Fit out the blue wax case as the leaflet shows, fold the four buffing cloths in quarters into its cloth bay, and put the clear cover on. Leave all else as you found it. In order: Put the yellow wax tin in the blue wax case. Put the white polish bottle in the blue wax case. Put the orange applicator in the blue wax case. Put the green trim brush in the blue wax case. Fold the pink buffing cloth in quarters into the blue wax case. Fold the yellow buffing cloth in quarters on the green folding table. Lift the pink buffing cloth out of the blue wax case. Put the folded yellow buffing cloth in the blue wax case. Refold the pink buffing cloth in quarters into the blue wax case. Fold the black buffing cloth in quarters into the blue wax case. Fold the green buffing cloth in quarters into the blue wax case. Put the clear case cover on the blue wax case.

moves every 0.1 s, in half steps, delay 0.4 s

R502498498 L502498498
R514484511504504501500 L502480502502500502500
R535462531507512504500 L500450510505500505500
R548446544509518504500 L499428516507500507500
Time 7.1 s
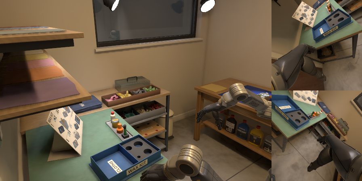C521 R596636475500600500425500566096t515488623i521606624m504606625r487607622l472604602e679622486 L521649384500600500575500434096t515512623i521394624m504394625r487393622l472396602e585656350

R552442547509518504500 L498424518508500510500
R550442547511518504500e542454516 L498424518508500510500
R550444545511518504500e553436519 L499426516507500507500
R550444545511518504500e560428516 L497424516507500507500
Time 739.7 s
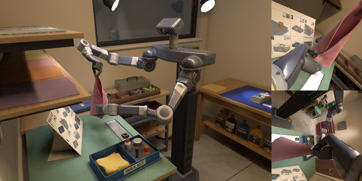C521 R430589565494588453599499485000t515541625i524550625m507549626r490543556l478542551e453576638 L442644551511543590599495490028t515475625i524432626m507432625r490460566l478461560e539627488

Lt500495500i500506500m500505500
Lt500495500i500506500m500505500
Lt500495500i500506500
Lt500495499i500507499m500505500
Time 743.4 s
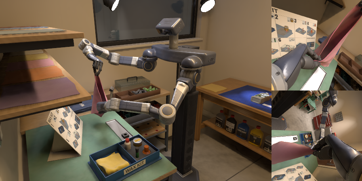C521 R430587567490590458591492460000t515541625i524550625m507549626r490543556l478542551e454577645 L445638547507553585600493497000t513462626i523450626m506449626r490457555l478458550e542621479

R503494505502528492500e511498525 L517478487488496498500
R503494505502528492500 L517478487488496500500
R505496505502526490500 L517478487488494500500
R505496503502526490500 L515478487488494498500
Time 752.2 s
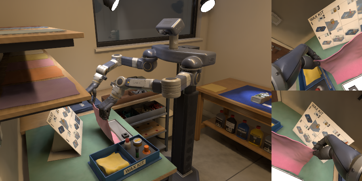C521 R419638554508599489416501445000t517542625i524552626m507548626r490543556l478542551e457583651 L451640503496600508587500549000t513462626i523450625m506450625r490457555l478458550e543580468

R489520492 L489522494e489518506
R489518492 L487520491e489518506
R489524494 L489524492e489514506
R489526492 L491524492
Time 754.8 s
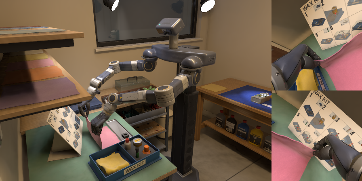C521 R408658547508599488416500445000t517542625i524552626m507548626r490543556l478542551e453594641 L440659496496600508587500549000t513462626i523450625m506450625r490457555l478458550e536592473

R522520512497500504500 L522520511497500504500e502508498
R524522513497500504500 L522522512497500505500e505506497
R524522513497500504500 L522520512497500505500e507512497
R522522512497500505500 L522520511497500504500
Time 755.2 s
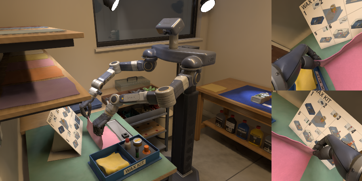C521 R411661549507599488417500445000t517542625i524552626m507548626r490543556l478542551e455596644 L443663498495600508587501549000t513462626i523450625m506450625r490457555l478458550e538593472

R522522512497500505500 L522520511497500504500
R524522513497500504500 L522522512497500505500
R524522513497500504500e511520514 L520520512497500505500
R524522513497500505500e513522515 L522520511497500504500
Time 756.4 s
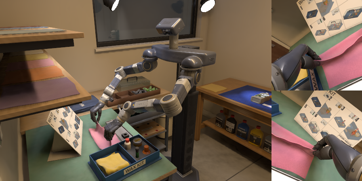C521 R425677557497598481417487445000t517542625i524552626m507548625r490543556l478542551e465612656 L456678505484599501586514549000t513462626i523450625m506450625r490457555l478458550e545604470

R524520513 L522520511e507520504
R524522513500500502500 L524520511499500504500e507520504
R522522512500500502500 L522520511
R522520512498500502500 L520518512
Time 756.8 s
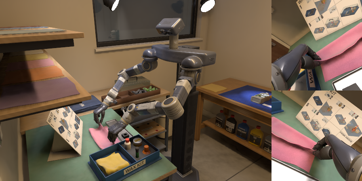C521 R429681560493598479418483446000t517542625i524552626m507548625r490543556l478542551e472619660 L460681508481598499586517548000t513462626i523450625m506450625r490457555l478458550e547609470

R518514510 L516514509
R513510507500500502500 L511510506498500502500
L508506502
R504502501
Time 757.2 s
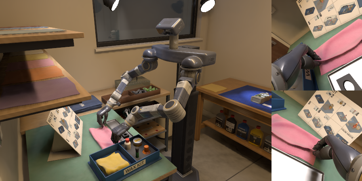C521 R433686562492597478418481446000t517542625i524552626m507548625r490543556l478542551e478624663 L464686510479598498586519548000t513462626i523450625m506450625r490457555l478458550e549613470

hold
R502498500 L502498500
hold
R504498503
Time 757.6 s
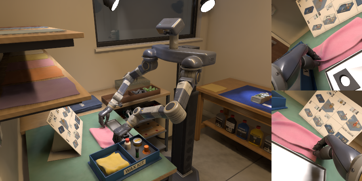C521 R435687563491597478418480446000t517542625i524552626m507548625r490543556l478542551e480626664 L466687511479598497585520548000t513462626i523450625m506450625r490457555l478458550e550614471

R507498505
R507498505
R507498505 L504498499
hold
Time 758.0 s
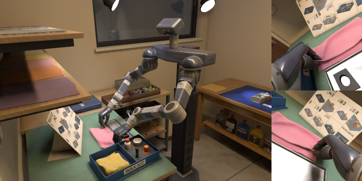C521 R435687563491597478418480446000t517542625i524552626m507548625r490543556l478542551e480626664 L466687511479598497585520548000t513462626i523450625m506450625r490457555l478458550e550614471

hold
L502500500
hold
hold
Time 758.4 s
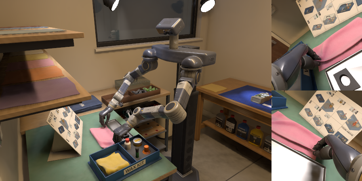C521 R436687564491597478418480446000t517542625i524552626m507548625r490543556l478542551e481626665 L466687511479598497585520548000t513462626i523450625m506450625r490457555l478458550e550614471

hold
hold
R502498502
hold
R502498500
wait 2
Rt500515494m499494496 Lt504481494i498509497m500507497l500500501
Rt499506497i499499499m500501498r500498502l501499502 Lt503491496i501498500m500499498r500501502l501501503
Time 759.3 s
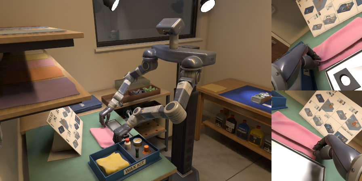C521 R435687565491597478418480446000t517542625i524552626m507548626r490543556l478542551e481626665 L466687511479598497585520548000t513462626i523450625m506450625r490457555l478458550e550614471

Rt499493499i500509500m500512500r500499504l501498505 Lt502506499i501487501m501487500r500502506
Rt498486500i500513500m500515500r500498509l501498508 Lt502515499i500486499m500482500r500504507l500501505
Rt498484500i499515500m499518501 Lt501518499i500481499m500482500r500502507l500501504
Ri499508499m499511500 Lt500512500i499488499m500490500
Rt500496500m500504500r500500502l500500502 Lt500504500m500497500r500499503l500500502
Ri500499500 Li499499500l500500502
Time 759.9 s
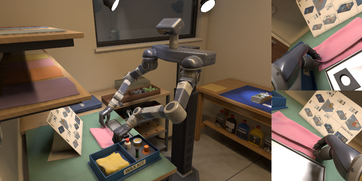C521 R435687565491597478418480446006t516537624i524559626m507557625r490541560l479540555e481626665 L466687511479598497585520548011t515466624i525441626m507439625r490459561l478459554e550614471

Rt500501500 Lr500500501
Rt500501500
hold
Ll501501501
hold
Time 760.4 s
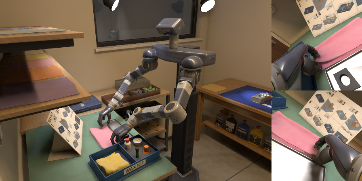C521 R435687565491597478418480446024t515527624i524566626m506567625r490541566l479539560e481626665 L466687511479598497585520548032t515477624i523430625m506430625r490460566l479461559e550614471

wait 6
R499498504 L506498501
R498496508 L510498502
R495494513 L514498503
R495494515 L515496505
R493492517 L513490505
R492488519 L512488502
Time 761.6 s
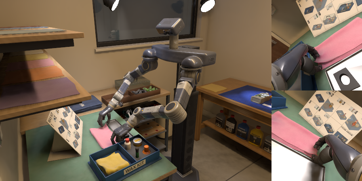C521 R435687566491597478418480446024t515527624i524566626m506567625r490541566l479539560e481625666 L467687511479598497585520548032t515477624i523430625m506430625r490460566l479461559e550614470

R493486517e490474510 L508484500e499488496
R493486513 L504484501
R496486507 L502482502
R496484507 L500482502
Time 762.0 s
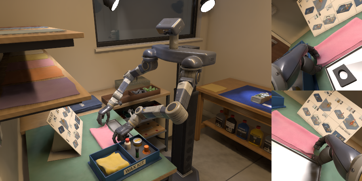C521 R433685569491597478418480446024t515527624i524566626m506567625r490541566l479539560e481622668 L469686512479598497585520548032t515477624i523430625m506430625r490460566l479461559e552614470

R499480506 L500482500
R499476506 L500484500
R499478506 L500484500
R499480506 L500482502
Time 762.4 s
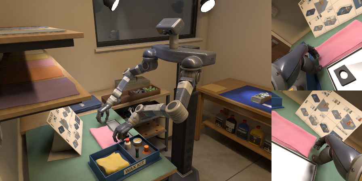C521 R432682571491597478418480446024t515527624i524566626m506567625r490541566l479539560e480618670 L469682512479598497585520548032t515477624i523430625m506430625r490460566l479461559e551612469

R499480504 L500482502
R499482504 L500484502e495486497
R499486504 L502488500
R499488504 L502490500
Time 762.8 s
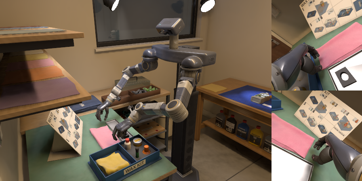C521 R431678573491597478418480446024t515527624i524566626m506567625r490541566l479539560e479614672 L469679512479598497585520548032t515477624i523430625m506430625r490460566l479461559e551610468

hold
hold
hold
Re504510499
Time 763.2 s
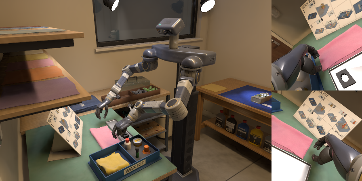C521 R430675574491597478418480446024t515527624i524566626m506567625r490541566l479539560e478611673 L469676512479598497585520548032t515477624i523430625m506430625r490460566l479461559e550608468

Re523538498
Re537560497
Re542566492
Re544566486
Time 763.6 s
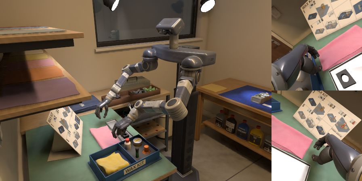C521 R430675573491597478418480446024t515527624i524566626m506567625r490541566l479539560e479611673 L469676512479598497585520548032t515477624i523430625m506430625r490460566l479461559e550608468

Re545566480
Re548566473
Re549566467
Re549564461
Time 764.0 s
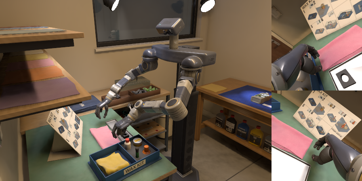C521 R430674574491597478418480446024t515527624i524566626m506567625r490541566l479539560e488625671 L469676512479598497585520548032t515477624i523430625m506430625r490460566l479461559e550608468

Re548560454
Re547556448
Re546554442
Re545550436
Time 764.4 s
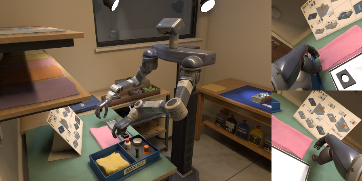C521 R430675574491597478418480446024t515527624i524566626m506567625r490541566l479539560e499639665 L469676512479598497585520548032t515477624i523430625m506430625r490460566l479461559e550608468

Re542542433
Re538536430
Re534530431
Re527522436
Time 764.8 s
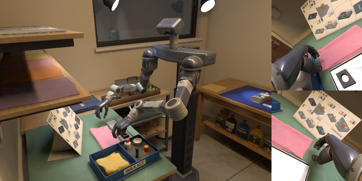C521 R430674573491597478418480446024t515527624i524566626m506567625r490541566l479539560e509651653 L469676512479598497585520548032t515477624i523430625m506430625r490460566l479461559e550608468

Re521516445
Re518510452
Re514508462
Re508506469
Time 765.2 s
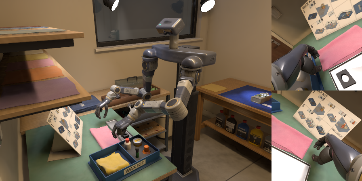C521 R430674573491597478418480446024t515527624i524566626m506567625r490541566l479539560e517657638 L469676512479598497585520548032t515477624i523430625m506430625r490460566l479461559e550608468

Re507504475
Re504502478
R502498500
Re503502486
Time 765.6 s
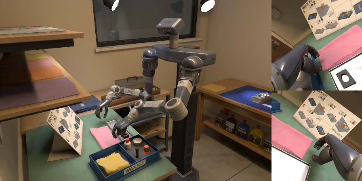C521 R430675574491597478418481446024t515527624i524566626m506567625r490541566l479539560e521659629 L469676512479598497585520548032t515477624i523430625m506430625r490460566l479461559e550608468

hold
Re503500484
Rt500499500i500501500m500501500 Lt500501500i500499500m500499500
R505494507502504500500t500494500i500506500m500506500 L500498502500502500500t500510500i500490500m500490500
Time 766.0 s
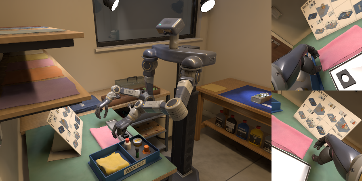C521 R430674574491597478418480446024t515527624i524566626m506567625r490541566l479539560e522660625 L469676512479598497585520548032t515477624i523430625m506430625r490460566l479461559e550608468

R504482523502510500500 L495496503500508500500t500517500i500483500m500483500
R507468536504516501500 L493492507498512498500
R509458549506522501500 L490492508498516498500i500492500
R510452555505526503500 L486490509498520498500
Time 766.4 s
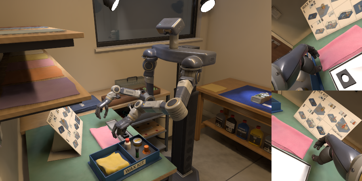C521 R430674574491597479418481447027t515526624i524568626m506568625r490541566l479539560e523660623 L468676512479598498586520547037t515479624i523427625m506427625r490460566l479461559e550608468

R509452557505526503500 L486490507498522498500
R509452557506526501500 L486490509498524500500e491468496
R510454555506526501500 L486490511498524500500e488466498
R510454555506524501500 L484490511498524498500e485468501
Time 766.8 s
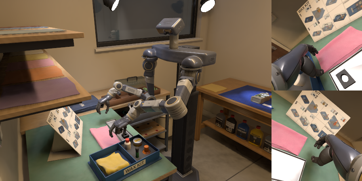C521 R432666584487598484411481459036t515522624i524572626m506572625r490541566l479539560e525660622 L466675514480598499591519537066t515493624i524413625m506413625r490460566l479461559e549605467

R510452555506524501500 L484490511498524498500
R511454559508526502500 L486488509498524498500
R512456562508528502500 L486488509496522497500
R518464563504526501500 L486490509498522498500
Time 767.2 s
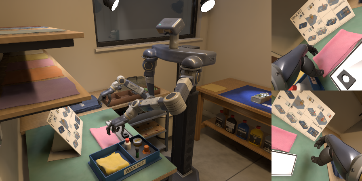C521 R434654598482598491404481479036t515521624i524572626m506572625r490541566l479539560e525660622 L462672516482598501597518517066t515494624i524413625m506413625r490460566l479461559e547598467

R522472565502524498500 L486492511498522498500
R523480568501522496500 L486492509498522498500
R525484568499522496500 L486492511498524498500
R528488567499522496500 L486492511498524500500e471450521
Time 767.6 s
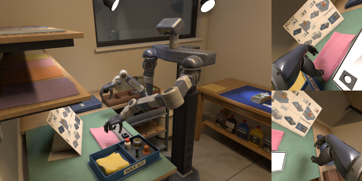C521 R436647610480598498402480495036t515521624i524572626m506572625r490541566l479539560e521660623 L459671518484599502599516502066t515494624i524413625m506413625r490460566l479461559e544590467

R528488567501522496500 L487494514498524500500e468448526
R528488567501522496500 L487498512498524498500e462448535
R527488569501522496500 L487502514498522498500e456446546
R529490569499522496500e486498499 L487502514498522498500e452440560
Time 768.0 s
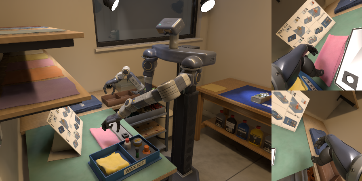C521 R441643624483599501402483512036t515521624i524572626m506572625r490541566l479539560e520660623 L455669521486599503598514484066t515494624i524413625m506413625r490460566l479461559e539581471

R529490569499522496500e481498502 L489502514496524497500
R525490560500518498500e482498509 L487498512498520500500
R519492547500514498500 L492498511500514500500e479486533
R518492534500512498500 L497502505498510498500e493506507
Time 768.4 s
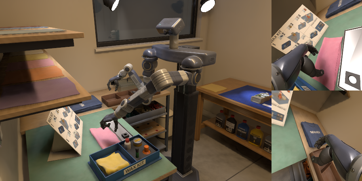C521 R448641641487599503406486530036t515521624i524572626m506572625r490541566l479539560e518659624 L452670524489599504593512465066t515494624i524413625m506413625r490460566l479461559e530569480

R517492530500510498500 L497504504498510498500
R519492538500512498500 L495504507500514498500
R524492556500518498500 L490502510498518500500e490514508
R530492565499522496500 L489502516496522499500e491518506
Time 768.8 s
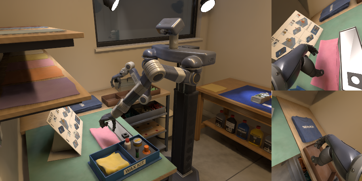C521 R451639650488599504409488539036t515521624i524572626m506572625r490541566l479539560e515659626 L450670526490599504589511456066t515494624i524413625m506413625r490460566l479461559e524564489

R534494568499522496500 L489504514498524498500
R538498565499524496500 L489504514498524498500
R543502561498524498500 L487504514498522498500e485524513
R545504560498524498500 L487502514498522498500e491530504
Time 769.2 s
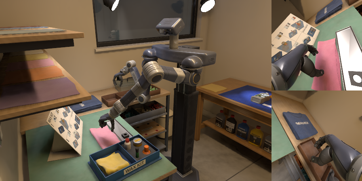C521 R456638661491599505414490551036t515521624i524572626m506572625r490541566l479539560e511658629 L447671528492600504582509444066t515494624i524413625m506413625r490460566l479461559e522567490

R548506558496524497500 L489502514498522498500e491530506
R550508559497524495500 L489504512498522500500e488534508
R548508558499524496500 L489508512498524500500e490538508
R548508558498524498500 L491514513498522498500e490544510
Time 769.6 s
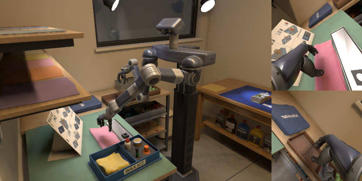C521 R466639677494600504426493567036t515521624i524572626m506572625r490541566l479539560e510657632 L444672531495600503570506429066t515494624i524413625m506413625r490460566l479461559e519572493

R548508556496524497500 L492524511498518498500e489552512
R548508556496524497500e498496512 L495532507498512500500e492556511
R546506556498524498500e496496520 L497536505500508500500e496554509
R541506549499520496500e492496519 L499534504500506500500e498548510
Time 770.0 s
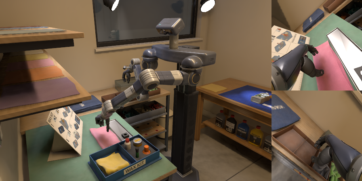C521 R476641690497600502439497579036t515521624i524572626m506572625r490541566l479539560e509657635 L441675534497600503557504418066t515494624i524413625m506413625r490460566l479461559e517579495

R533504539498516498500e489496514 L500530500e498540508
R522502525500510498500 L502520498e502528502
L504510501e500514502
R504498501500502500500
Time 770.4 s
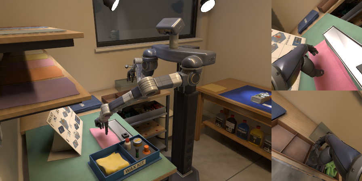C521 R484642700500600500451500587036t515521624i524572626m506572625r490541566l479539560e508655639 L440682535498600502552503415066t515494624i524413625m506413625r490460566l479461559e516590497

hold
hold
hold
L502502498
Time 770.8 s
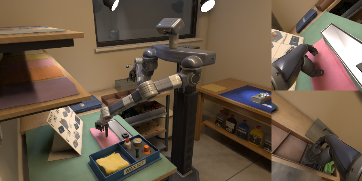C521 R486643703501600500456500590036t515521624i524572626m506572625r490541566l479539560e507655640 L440685535498600502552503415066t515494624i524413625m506413625r490460566l479461559e516594497

L502506498
L502510500e502520502
L502512500e504524501
L502516498
L502516498
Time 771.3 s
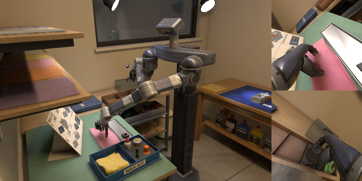C521 R486643703501600500456500590036t515521624i524572626m506572625r490541566l479539560e507655640 L440686535498600502552503415066t515494624i524413625m506413625r490460566l479461559e516594497

L504512501
L504506501
hold
R502500498
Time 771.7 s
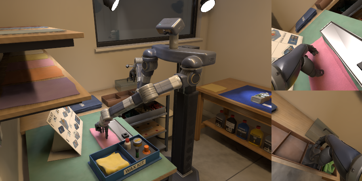C521 R486643703501600500456500590036t515521624i524572626m506572625r490541566l479539560e507655640 L440689535498600502552503415066t515494624i524413625m506413625r490460566l479461559e517599498

hold
hold
Lt500495500i500505500m500504500
Lt500487500i500513500m500512500
